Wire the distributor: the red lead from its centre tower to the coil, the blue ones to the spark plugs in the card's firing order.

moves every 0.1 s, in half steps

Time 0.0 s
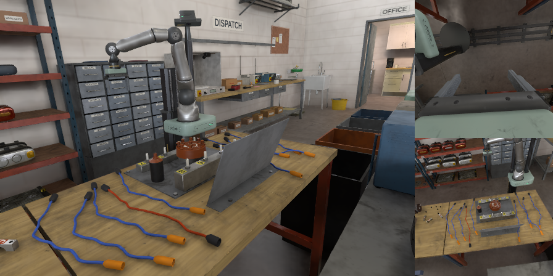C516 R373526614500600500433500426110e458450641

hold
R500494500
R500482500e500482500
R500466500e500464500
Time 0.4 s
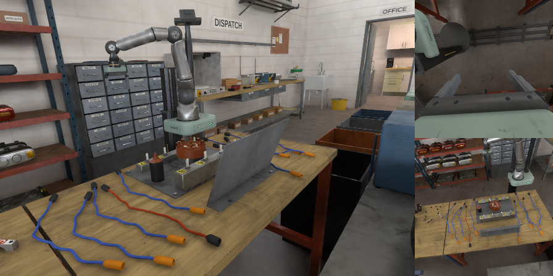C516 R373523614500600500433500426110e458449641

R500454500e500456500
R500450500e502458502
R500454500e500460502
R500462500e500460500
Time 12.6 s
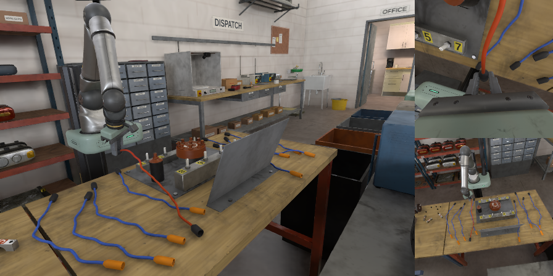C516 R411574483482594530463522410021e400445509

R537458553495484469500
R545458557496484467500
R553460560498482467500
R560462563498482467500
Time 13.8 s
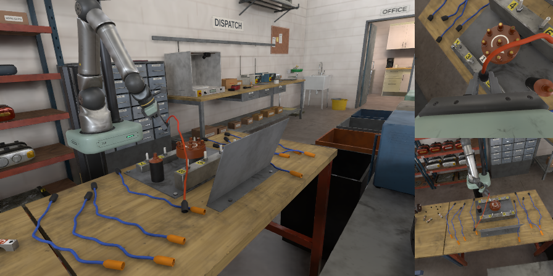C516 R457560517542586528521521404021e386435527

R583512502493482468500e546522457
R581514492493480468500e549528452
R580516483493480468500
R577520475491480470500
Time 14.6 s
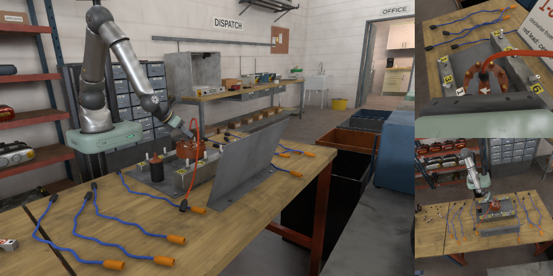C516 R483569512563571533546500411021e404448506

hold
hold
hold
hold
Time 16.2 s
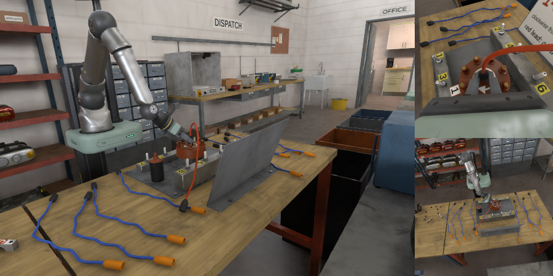C516 R482576511564569533548498412021e408454501

hold
hold
R500510500500500502500
R500502500500500500500
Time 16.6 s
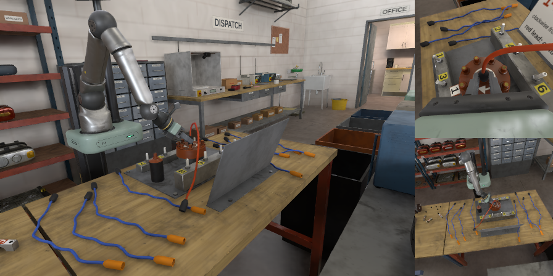C516 R482576511564569534548498412021e408454501

R498500500
hold
hold
R500500500500500500510
R500500500500500500506
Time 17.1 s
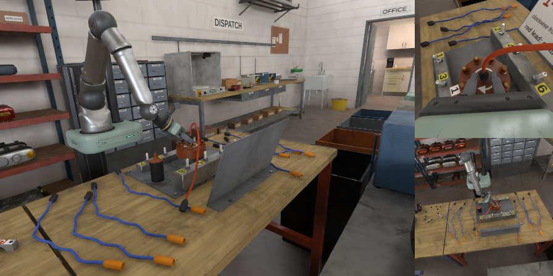C516 R482576511565569534548498412031e408454501

hold
hold
R489486494
R471464483
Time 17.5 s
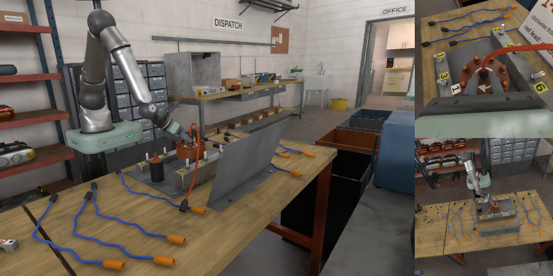C516 R480574510564569534548498412027e407452502

R458462460495500505508
R459482430487500514500
R469504407480498521500
R479518401475496526500
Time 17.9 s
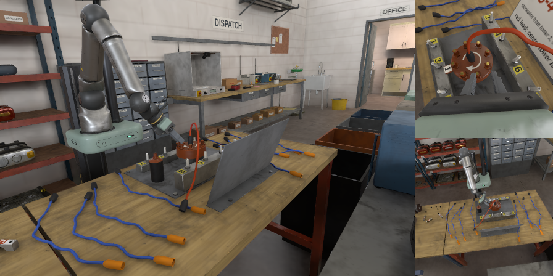C516 R472571494556579526549494413035e400447505

R487520398473496526500
R492518395471496525500
R496516394472496523500
R503512391472496523500
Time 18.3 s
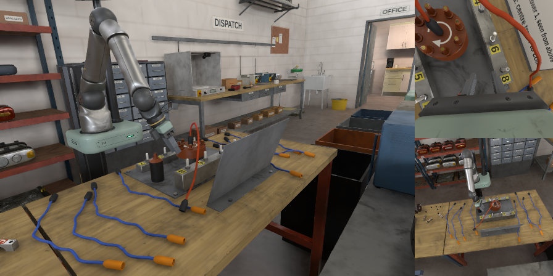C516 R471574470539592509554485417035e407450506

R507512390470496523500
R513514391468496521500e563538511
R517522393468496519500e568548508
R518532398467496517500e567556501
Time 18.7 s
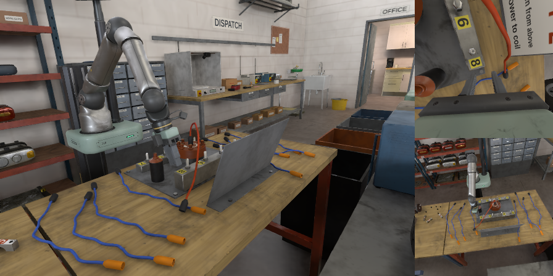C516 R474578446524596488559475423035e420459508

R515540401465494514500
R511546404465492512500
R509554412468492511500
R509562424470492509500
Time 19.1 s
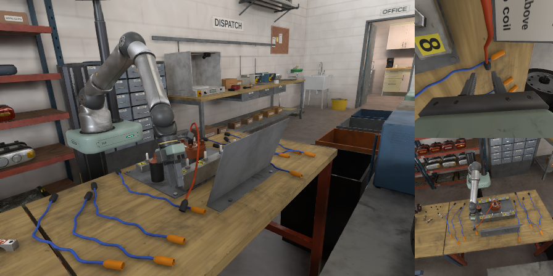C516 R476589425517592465566463435035e432473505

R507552448479494506500
R504526478
hold
R498502502498500500500
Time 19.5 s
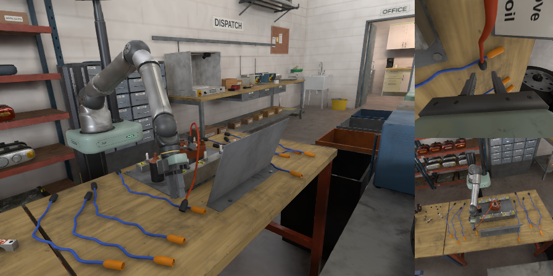C516 R477593420516590459568460439035e436480503

R500502502
hold
R504510501502498498500
R511526498
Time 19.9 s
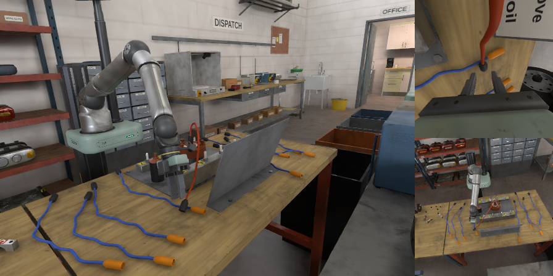C516 R477595420516590459568460439035e436480503

R515536496502496498500
R519538497504496499500
R513528496
R506514499502498500500
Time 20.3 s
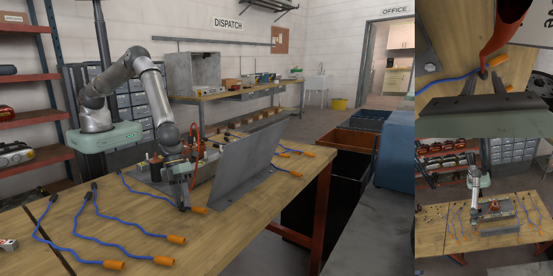C516 R480601419517591462569461439035e437486499

R502510500500498500465
hold
hold
hold
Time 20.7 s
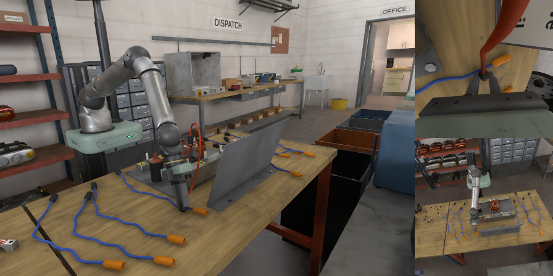C516 R480601420518591462570461440021e437486499

hold
hold
R497478508505502497500
R491452519511506494500
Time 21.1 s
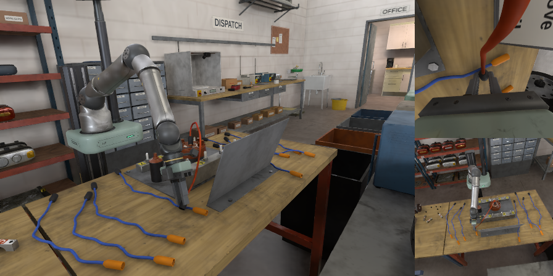C516 R480598421519591464568461438021e436484499

R480440535518512491500e466438508
R473448548522516488500e458436507
R470456554525516486500e449438499
R468462557527516486500e446442497
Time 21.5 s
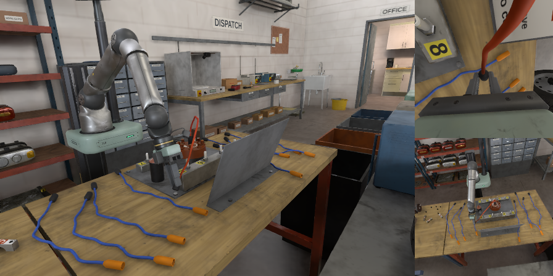C516 R474587432524594477557467425021e427470500

R469464562527516486500e443444498
R466462565525516484500e439446502
R463460571525516484500
R461460574525516484500
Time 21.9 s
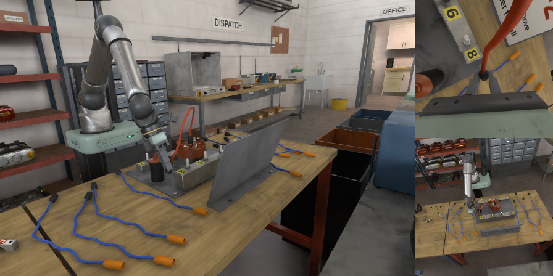C516 R466578447534594491543476413021e413458501

R460462576523516482500
R456464578523516482500
R456470576523518482500
R457476572523518482500e437468511
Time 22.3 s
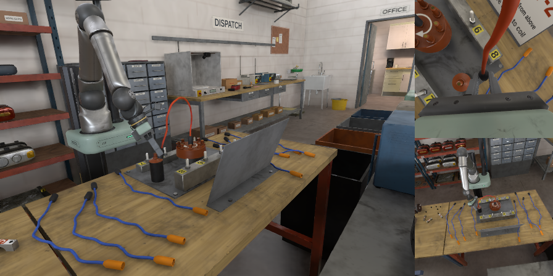C516 R456571464546589502527487405021e396447503

R463476563521516481500e445474513
R470478554520516479500e454480508
R477492539518514481500
R485506526515510486500
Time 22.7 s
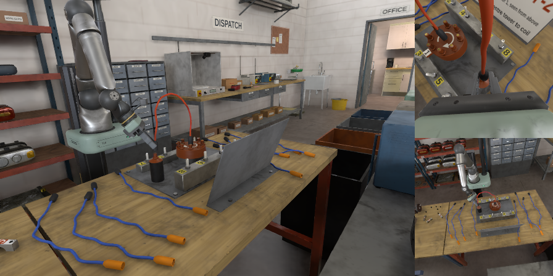C516 R450568474559580507515498401021e386442504

R494508513508506491500
hold
hold
hold
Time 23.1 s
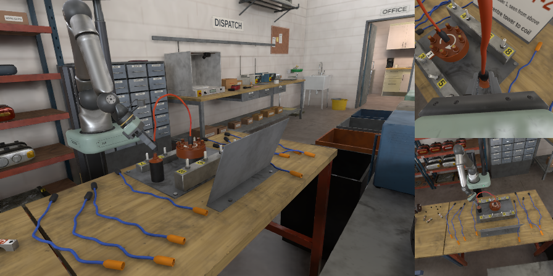C516 R450569475561578508513500401021e385443503

R496512499503500496500
R494522499504502490500
R496526497
R500528500
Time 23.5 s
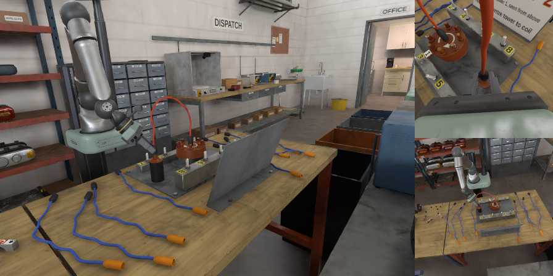C516 R449573475565575509512501401021e385446498

R502526500
R500520500
R502520500499500504500
R502520500
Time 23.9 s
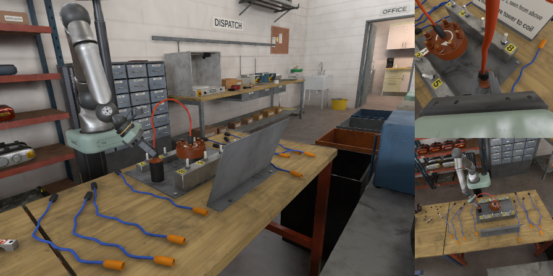C516 R449576475565575509513500401021e386448495

R502520500
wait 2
R500510500
R498502500500500502500
R498500500
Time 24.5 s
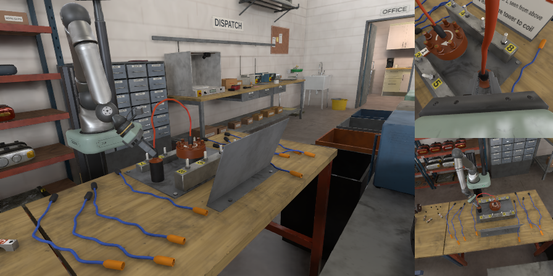C516 R449576475565575509513500401021e386448495

hold
hold
R498500500500500500510
R498500500500500500506
hold
